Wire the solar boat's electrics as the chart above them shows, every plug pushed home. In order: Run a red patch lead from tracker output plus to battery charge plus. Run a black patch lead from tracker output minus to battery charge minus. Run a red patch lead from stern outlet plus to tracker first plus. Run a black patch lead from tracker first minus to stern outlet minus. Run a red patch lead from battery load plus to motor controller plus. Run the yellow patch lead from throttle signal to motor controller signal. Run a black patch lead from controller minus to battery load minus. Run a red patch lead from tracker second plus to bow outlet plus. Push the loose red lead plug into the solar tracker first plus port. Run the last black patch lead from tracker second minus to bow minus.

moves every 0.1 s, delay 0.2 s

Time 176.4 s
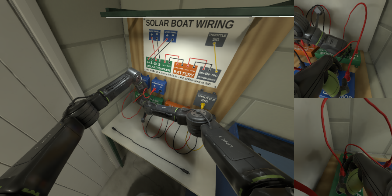C539 R494638405531560574413486547012t517528607i517566608m506545572r490541564l478539559e551581309 L486599408495533594458413528013t517473607i517434607m506457572r490460565l478460558e439568309 E498539

R492494479i500499500r500499501 L487492477l501501501
R489497471 L486494475
R487497465i500499500 L486495475
R485498462i500499500 L486497475
R486497463i500499500 L487498475
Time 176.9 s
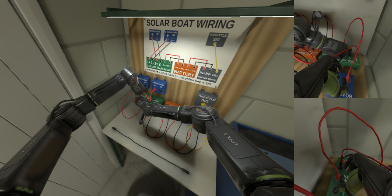C539 R490634396531560574413486547011t517529607i517567608m506544574r490540566l478539559e556578310 L480595397495532595459413528011t517471607i518435608m506457574r490460567l479461559e426571306 E498539

R490498471i500498500e500500500 L489499480
R493499481 L492500487500500500500r500500499
R496499490i500499500 L497499494
hold
hold
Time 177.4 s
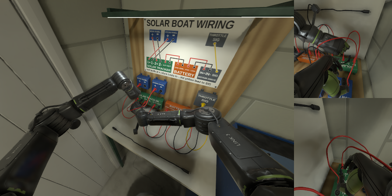C539 R484633380531560574413486547010t517529607i517565608m506544574r490540566l478539559e558579310 L474595386495532595458413528011t517471607i518435608m506457574r490460567l479461560e414573302 E498539

hold
L501499498
hold
hold
R500499499
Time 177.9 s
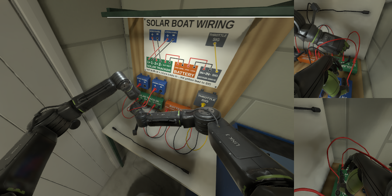C539 R483633379531560574413486547010t517529607i517565608m506544574r490540566l478539559e558579310 L474595386495532594458413528011t517471607i518435608m506457574r490460566l479461560e414573302 E498539

hold
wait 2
R497498488
R492498475
R488498465
R485498458e493504499
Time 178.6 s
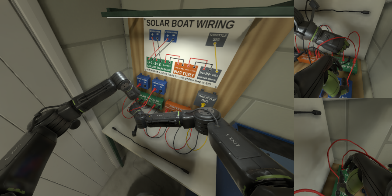C539 R482633376531560574413486547010t517529607i517565608m506544574r490540566l478539559e558579310 L474595386495533594458413528011t517471607i518435608m506457574r490460566l479461560e414574302 E498539

R488497457500501500500e492504499
R491496454500501500500e494506498
R497495449501502500500e497508497
R517496463502507499500
R529498471501509499500
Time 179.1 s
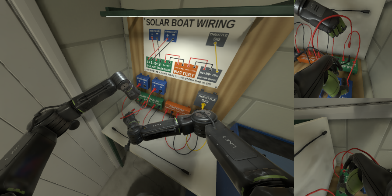C539 R477633354532561572415486550010t517529607i517565608m506544574r490540566l478539559e556582308 L474595385495533594458413528011t517471607i518435608m506457574r490460566l479461560e413574301 E498539

R537499476501511499500
R539499476500512499500e516506496
R539499474500512499500e515506496
R538498473501512499500e515507495
R537497474501512499500
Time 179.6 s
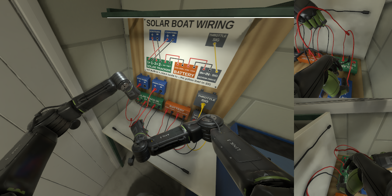C539 R494632339545561566425486565010t517529607i517565608m506544574r490540566l478539559e563586307 L473595386495533594458413528011t517471607i518435608m506457574r490460566l479461560e414574302 E498539

R530498480500510499500
R521499486500507499500
R511499493500504499500
hold
hold
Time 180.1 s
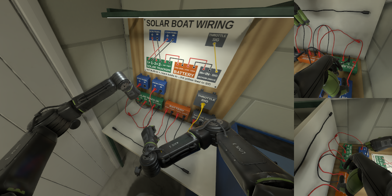C539 R510631328555560558436486576010t517529607i517565608m506544574r490540566l478539559e570590304 L473595386495532594458413528011t517471607i518435608m506457574r490460566l479461560e414574302 E498539

hold
hold
hold
hold
hold
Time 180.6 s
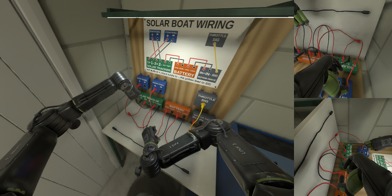C539 R510631328556560557437486576010t517529607i517565608m506544574r490540566l478539559e570590304 L474595386495532594458413528011t517471607i518435608m506457574r490460566l479461560e414574302 E498539

hold
R501499499
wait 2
L495500491
L488502480
L481504470
L475506462
L475508462500498498500e466506476
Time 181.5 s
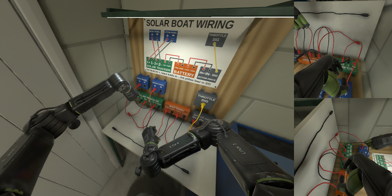C539 R510631328556560557437486576010t517529607i517565608m506544574r490540566l478539559e570590304 L471596382496532595459413528011t517471607i518435608m506457574r490460566l479461560e410575300 E498539

L479509467500496496500e472504478
L485511478499493494500e482507483
L491513488499491492500
L495514495499489490500
L497514497499487488500
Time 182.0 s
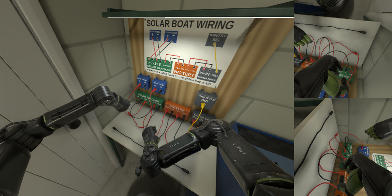C539 R511631328556560557437486576010t517529607i517565608m506544574r490540566l478539559e571590304 L459601365492533594452416525011t517471607i518435608m506457574r490460566l479461560e394578289 E498539

L497514498499487488500
L497514498499487488500
L496514498499487488500
L496513498499487488500
L496514498499487488500
